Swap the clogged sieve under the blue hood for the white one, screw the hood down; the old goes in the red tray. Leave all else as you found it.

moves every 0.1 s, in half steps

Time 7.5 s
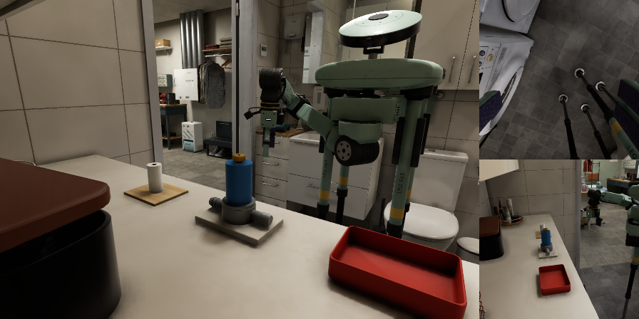C516 R525551477497600504517496598120e564517552

hold
R500494500
R500484500e500484500
R500474500e500472500
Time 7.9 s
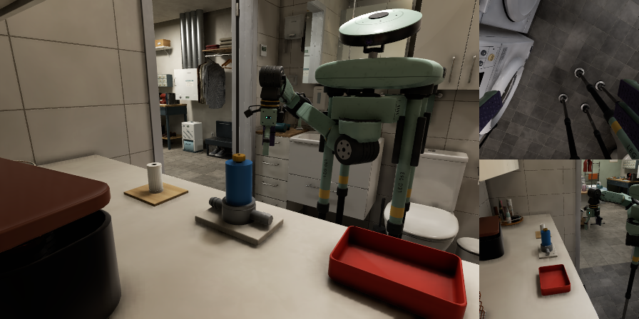C516 R525549477497600504517496598120e564516552

R500474500e499472502
hold
hold
hold
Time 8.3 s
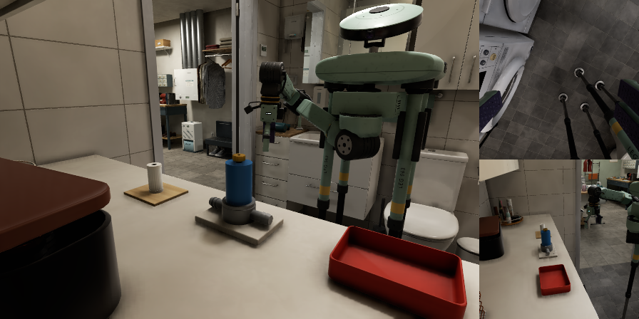C516 R525547477497600504517496598120e564513552

hold
hold
hold
Re485520499
Re470540498
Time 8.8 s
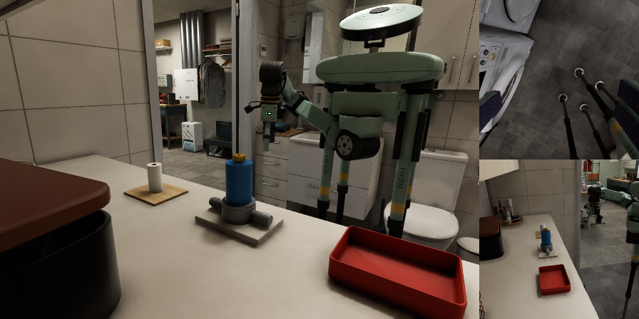C516 R525547477497600504517496598120e563514552

Re462546495
hold
R500500500
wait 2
B501500499
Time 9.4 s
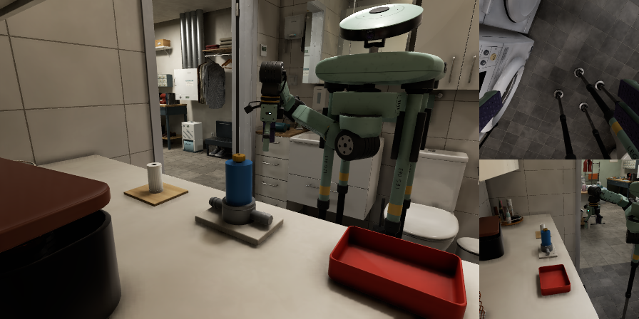C516 R525547477497600504517496598120e558520552

B510499492
B525498479
B537498468
B540498466
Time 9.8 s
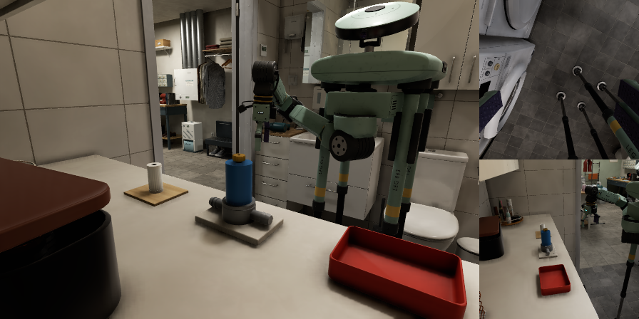C516 R516547477497600504522497597120e554520549

B531498474
B515499488
hold
hold
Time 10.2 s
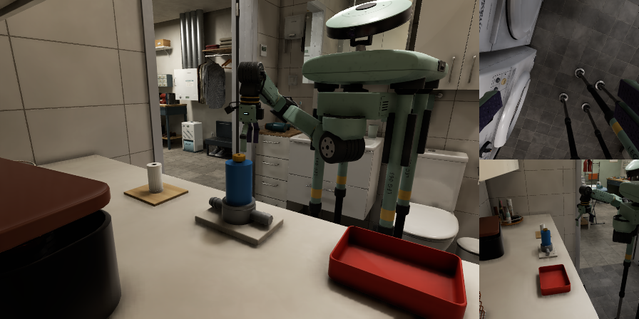C516 R509547476498600504527496596120e550520547

hold
hold
hold
hold
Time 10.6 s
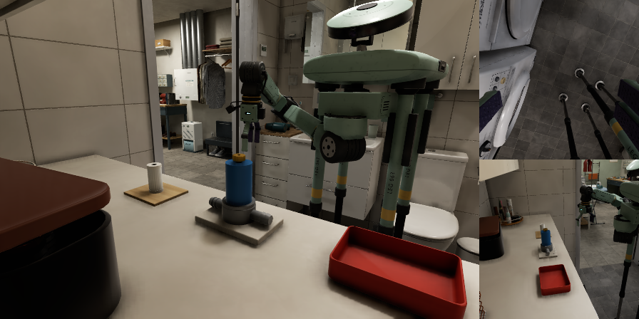C516 R509547476497600504527496596120e550520547

R497488474496506503460e509460491
R493474445493514505460e506432478
R493462423489520508460e483440467
R490456406487524509460e453464459
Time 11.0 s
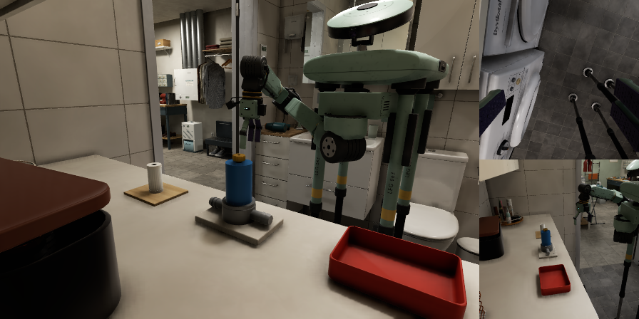C516 R508542467494600501535501594111e550510543

R489452396484526510464e431480450
R489450396482526509500e423492444
R489450399482524509500e426492441
R489452399481524506500e424496432
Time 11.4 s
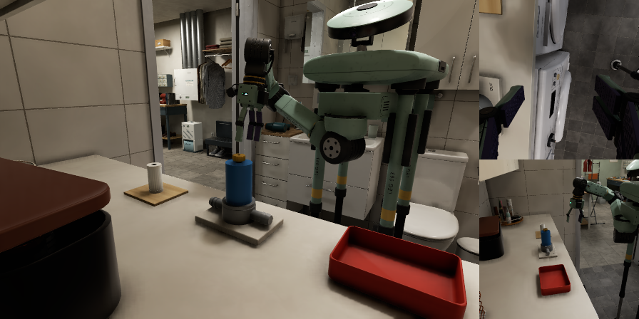C516 R506533447488599492550513586080e534506531

R490452397481526506500e427496426
R489456399482526505500e429500418
R489460395486524502500e438488409
R489466390490524497500e448478401
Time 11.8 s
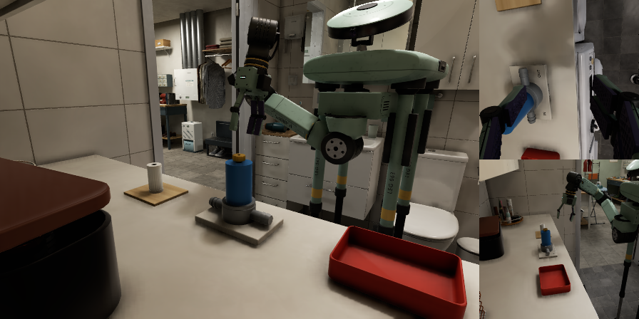C516 R504522423482597482566525571075e519504513

R489476390496526494500e464464396
R491486391501526489500e477458393
R491496391507526486500e485458386
R490506393511524483500
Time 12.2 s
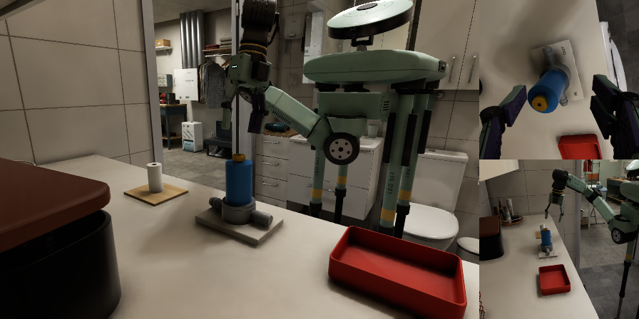C516 R502518399487598487580518557075e513496489

R489512403513522482500
R491514418515518483500
R494512439512514488500
R497508461508510493500
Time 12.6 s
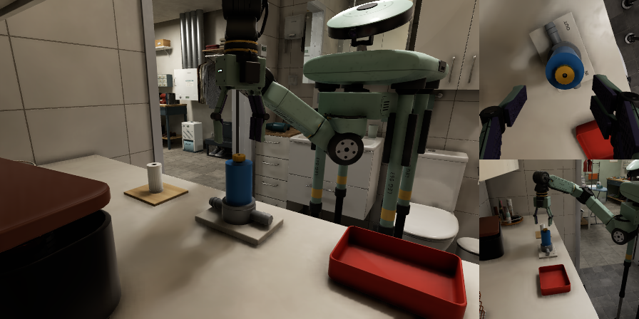C516 R500520381498600499588502547075e513493466

R497504483
R498502495
hold
hold
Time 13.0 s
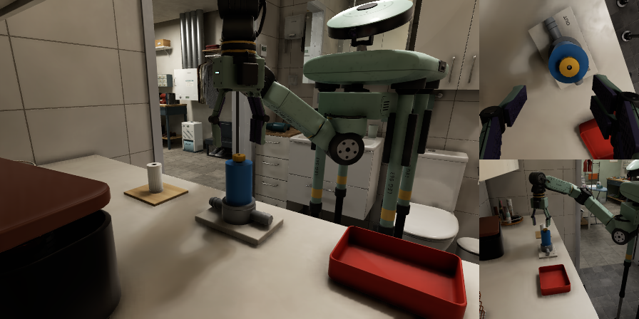C516 R500521379499600500589500545075e513493462

R499502506498510499500
R501506516501520498500
R502508523501528498500
R503510526500534500500e498500530
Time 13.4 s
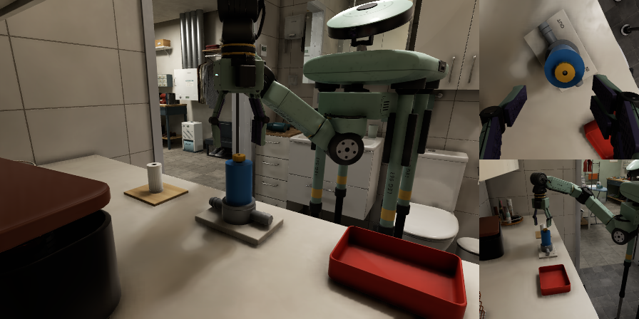C516 R500522382500600500594500533075e513492466

R502520523500530500500
R500532518500522500466
R500538509
R499534502
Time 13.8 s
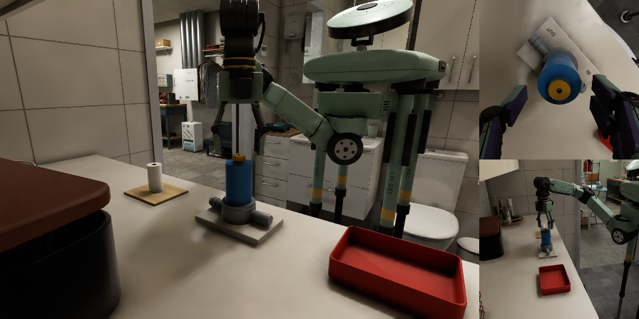C516 R500527386500600500599500517074e512493471

R500520500501500498500
hold
R500500500
R500500500500500500469
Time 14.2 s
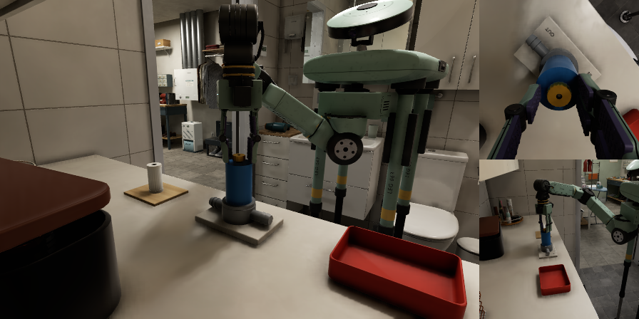C516 R500530386500600500599500517041e511494472

hold
hold
hold
hold
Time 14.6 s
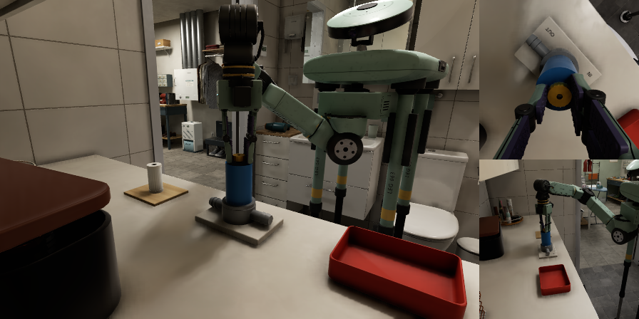C516 R500530386500600500599500517026e511494472

hold
hold
hold
hold
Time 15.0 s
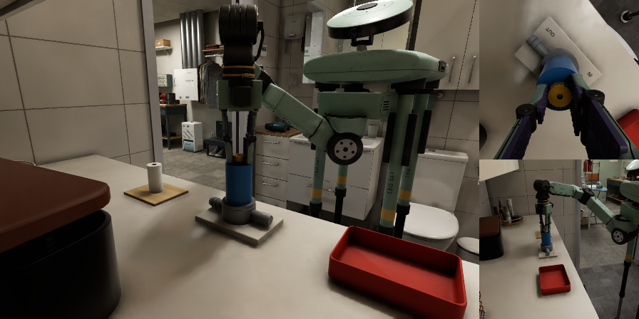C516 R500530386500600500599500517025e511494472

hold
R500500500500454500500
R500500500500408500500
R500500500500388500500
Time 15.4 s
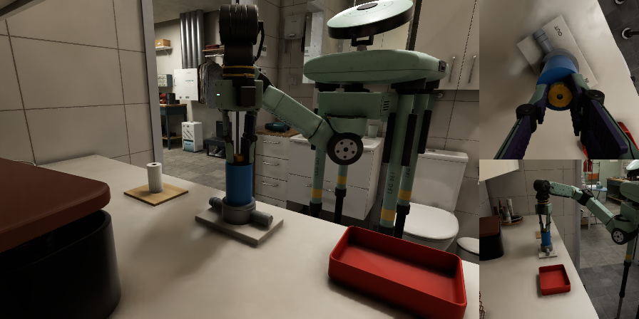C516 R500530386500600500588500548025e509497471

R502500501498388499500
R502500501498386499500e478542487
R502498501500384500500
R500498500500384500500e489522490
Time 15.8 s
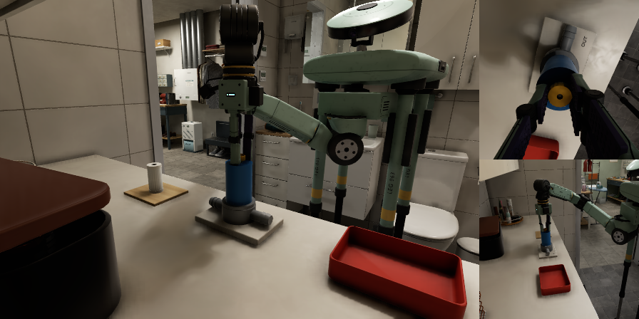C516 R500530385500600500524500597025e505505468

R500498500500386500500e495508496
R499498502500388500500e500500500
R499498502500388500500e500500500
R499498502500386500500e502496501
